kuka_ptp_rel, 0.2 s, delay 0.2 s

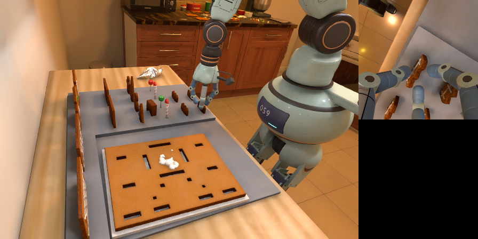R joints 19 28 134 9 13 -27, 323 -113 54, 1 0 -100, 100 0 1, 28, tips 0 -20 147, 20 12 147, -19 11 147. Torso joints 311. Base. Camera 706 514 447, -36 -75 -55, -92 37 10

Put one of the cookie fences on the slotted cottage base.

PTP_REL {A1 0.02, A2 0.13, A3 -0.05, A4 0.09, A5 -0.07, A6 -0.10}
GRIP(9.0)
SET_thumb({thumb_x 0.0, thumb_y 3.1, thumb_z -0.5})
SET_index({index_x -1.7, index_y -1.0, index_z -0.7})
SET_middle({middle_x 1.2, middle_y -0.7, middle_z -0.7})
